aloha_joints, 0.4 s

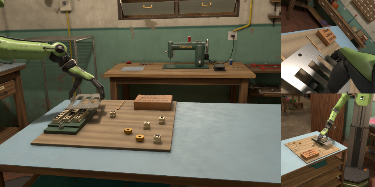R joints -15 30 97 -53 36, 390 -396 83, -5 -15 -99, 92 -40 1, 96, tips 16 -23 117, 21 113 120, 4 111 123, -12 111 120. Torso joints 914. Base. Camera 129 -1490 407, 41 87 -27, 90 -43 -3
[-0.266, 0.529, 1.699, -0.927, 0.628, 1.00, 0.016, -0.023, 0.117, 0.021, 0.113, 0.120, 0.004, 0.111, 0.123, -0.012, 0.111, 0.120, 0.914, 0.000, 0.000, 0.000]

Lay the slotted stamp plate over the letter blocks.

[-0.265, 0.529, 1.700, -0.929, 0.628, 1.00, 0.012, -0.013, 0.120, 0.021, 0.102, 0.124, 0.005, 0.102, 0.125, -0.012, 0.106, 0.122, 0.914, 0.000, 0.000, -0.167]
